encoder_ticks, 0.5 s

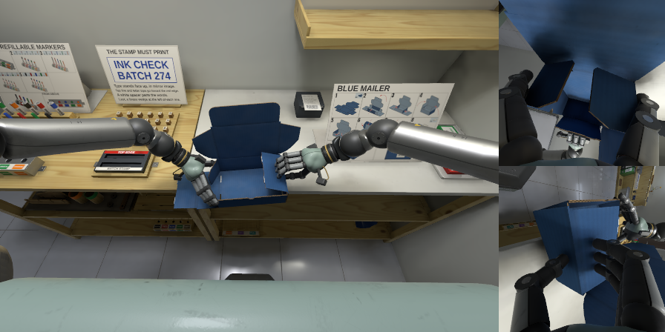R joints 74 56 -98 100 -36 28 44, 497 -113 97, -5 79 -61, -3 61 79, 38, tips 0 -30 143, 23 25 145, 0 26 145, -23 27 145. L joints 85 46 -119 95 -32 29 -35, 487 118 42, -15 -66 -73, 98 -3 -17, 126, tips 0 90 135, 23 -79 143, 0 -87 138, -23 -97 132. Torso joints 755. Base. Head 1 55. Camera 127 0 670, 57 1 -82, 1 -100 0
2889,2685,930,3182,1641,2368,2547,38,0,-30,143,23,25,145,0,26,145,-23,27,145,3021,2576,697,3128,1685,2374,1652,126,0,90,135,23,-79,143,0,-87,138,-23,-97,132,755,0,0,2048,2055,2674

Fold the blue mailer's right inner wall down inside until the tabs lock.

3040,2510,874,3244,1389,2099,2730,30,0,-29,144,23,23,146,0,22,146,-23,24,146,3022,2577,697,3131,1685,2372,1653,126,0,88,137,23,-79,143,0,-84,140,-23,-98,131,752,0,0,2048,2056,2674
